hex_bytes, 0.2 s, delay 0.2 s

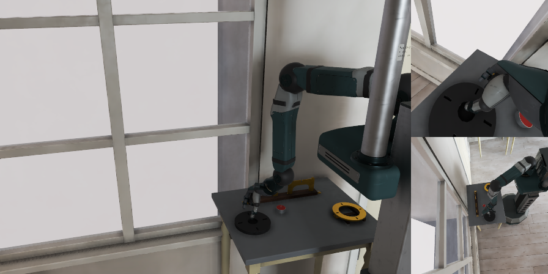R 162 828 1254, -32 94 -15, -28 6 96, 43, tips 15 8 125, 15 86 126, 6 44 74. Camera 863, 0 38 93, 100 1 0

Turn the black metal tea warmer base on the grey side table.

7E280185E800800800E457FF8458028007C8801800800800
